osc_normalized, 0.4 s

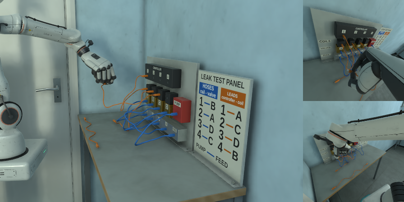R 477 274 221, 16 24 -96, 84 -55 0, 0, tips 25 53 154, 26 76 157, 9 64 89, -14 60 80, -31 59 72. Base. Camera 545 -1131 436, 12 97 -21, 99 -12 2

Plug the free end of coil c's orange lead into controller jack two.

[0.374, -0.252, 0.270, 0.020, -0.021, -0.560, 1.00, 0.000, 0.000, 0.000, 0.000, 0.000, 0.000, 0.000, 0.000, 0.000, 0.000, 0.000, 0.000, 0.000, 0.000, 0.000, 0.000, 0.000, 0.000]
